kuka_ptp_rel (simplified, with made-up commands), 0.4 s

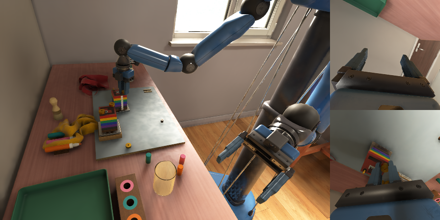R joints 12 37 71 0 -107 -56, 625 -334 132, 1 0 -100, -69 72 0, 22. L joints 17 -14 144 0 -57 8, 485 344 308, 91 28 -30, -33 93 -13, 94. Torso joints 843. Base. Camera 741 495 626, -32 -74 -59, -94 33 9

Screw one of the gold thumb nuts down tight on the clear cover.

R: PTP_REL {A1 -0.01, A2 0.26, A3 0.15, A4 -0.02, A5 -0.56, A6 2.34}
R: GRIP(0.2)
